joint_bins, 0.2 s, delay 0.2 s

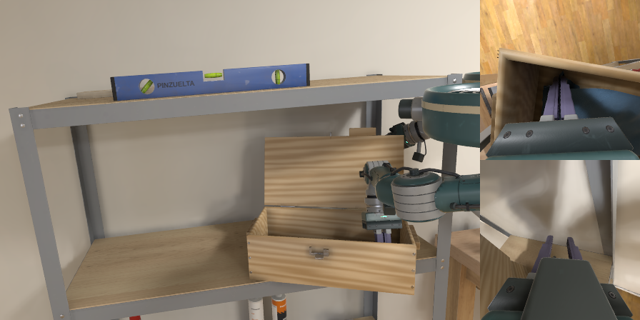R joints 66 60 -57 119 -152 69 -83, 505 -251 235, 91 -6 -40, -29 -79 -54, 29. L joints 79 19 -89 81 82 -103 8, 339 123 34, -17 24 -96, 82 58 1, 2. Torso joints 726. Camera 121 933 510, 59 -77 -23, -80 -60 -7

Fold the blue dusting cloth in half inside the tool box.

128 128 128 128 128 128 128 91 125 125 132 118 132 126 146 0 128
